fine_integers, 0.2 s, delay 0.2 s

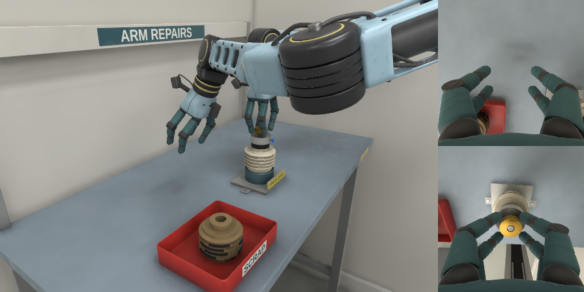R 505 88 165, -1 0 -100, 7 -100 0, 26, tips 19 -21 131, 19 21 130, -19 21 131, -19 -21 131. L 604 283 171, 41 4 -91, 3 -100 -3, 60, tips 19 38 131, 19 -39 131, -19 -39 131, -19 38 131. Base. Camera 129 825 438, 53 -76 -37, -82 -57 -1
50522,8795,16517,-31391,-1031,80,2566,1880,-2114,13072,1857,2072,13041,-1857,2096,13096,-1857,-2094,13094,60420,28318,17069,-30423,-378,-6470,6043,1862,3812,13097,1857,-3851,13111,-1857,-3863,13119,-1857,3797,13111,0,0,0

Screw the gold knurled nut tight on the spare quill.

50479,8835,16547,-27430,-15344,35,2683,1880,-2146,13068,1857,2159,13040,-1857,2177,13094,-1857,-2061,13085,60417,28319,17075,-30431,-381,-6474,6054,1862,3793,13096,1857,-3888,13115,-1857,-3828,13117,-1857,3789,13119,4,6,1
